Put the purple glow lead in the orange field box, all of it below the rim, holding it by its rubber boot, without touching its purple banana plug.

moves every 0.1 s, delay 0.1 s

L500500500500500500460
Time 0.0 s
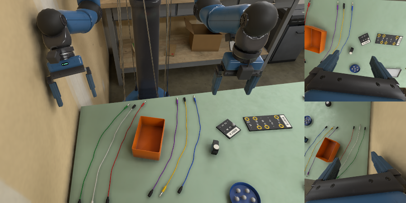C547 R441616356520585451408500461094e433592460 L561613362500600500600500501094e550580438

R500499500 L498500499499499500460
R500498500 L496499496499497501460
R500497501 L492499493498493501460
R500497501 L488499488496489502460
R500497500 L484500485495486503464
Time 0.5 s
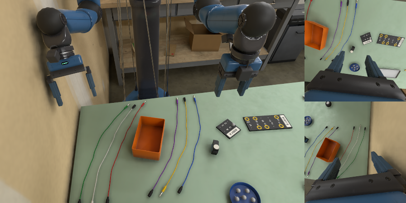C547 R441615356520585451408500461094e433592460 L558613360499600497600501509056e549579437

R500496500 L483499484494484504500
R500496500 L483499484494483505500
R500496500 L483500484495483505500
R500496500 L483500484495484506500
R500495500 L483499484495484506500
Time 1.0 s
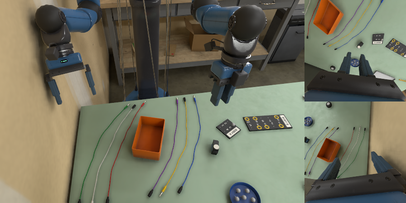C547 R441613356520585451408500461094e433592459 L549613351493599486592512539027e547578435

R500495500 L483499484496484506500
R500496500 L483498484496484507500
R500496500 L484498485496484508500
R500495501 L484499485497484508500
R500494501 L484499485497484508500
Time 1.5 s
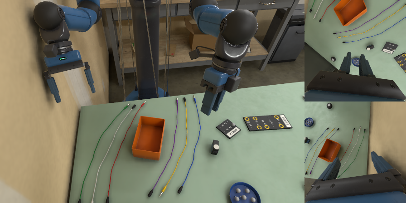C547 R441611356520585451408500461094e433591459 L540612342486596475573527563027e545577434

R500495500 L484499486497484508500
R500495500 L484499486497484509500
R500495500 L485499486498485509500
R500495500 L485498486498485509500
R500495500 L485498486498485510500
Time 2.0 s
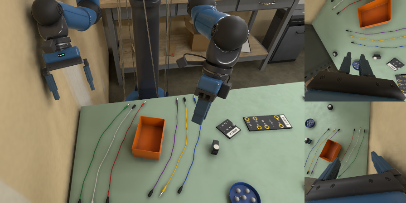C547 R441608356520585451408500461094e433591458 L531612333480592466545539580027e543575432

R500494501 L486499487499485510500
R500494501 L486499487499485510500
R500494500 L485498487499485511500
R500495500 L485498487500486511500
R500495500 L486498487500486511500
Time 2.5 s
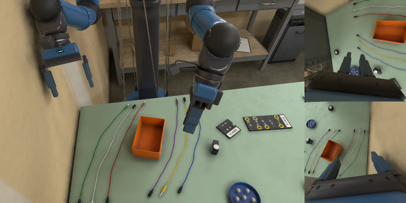C547 R441605356520585451408500461094e433591457 L522611326473587458511546588027e541574430

R500495500 L487499487500486511500
R500495500 L487498488500486511500
R500495500 L487498488500486511500
R500494501 L487499488501486511500
R500495501 L487498488501486512500
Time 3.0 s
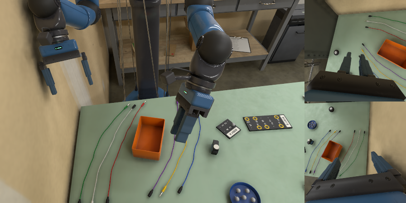C547 R441603356520585451408500461094e433590455 L515611318468581451477544587027e539571427

R500495500 L487498488501487512500
R500495500 L487498488502487512500
R500495500 L487498489502487512500
R500495500 L488499489502487512500
R500496500 L488498489502487512500
